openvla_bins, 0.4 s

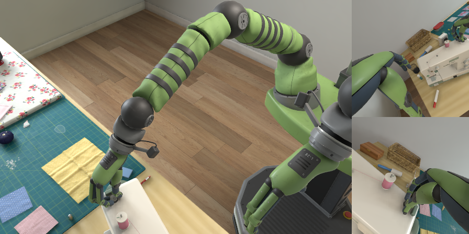R -165 212 834, -2 74 67, -74 44 -51, 16, tips 15 24 147, 23 55 143, 6 55 144. L 193 167 590, 3 71 70, 82 -42 39, 118, tips 15 27 141, 23 -110 144, 6 -110 144. Camera 1041, -3 -71 -70

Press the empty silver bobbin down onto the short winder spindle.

128 128 128 128 128 128 1 127 128 128 129 129 129 128 128 128 128 128 128 128 128 128 255 128 128 128 128 128 128 128 128 128
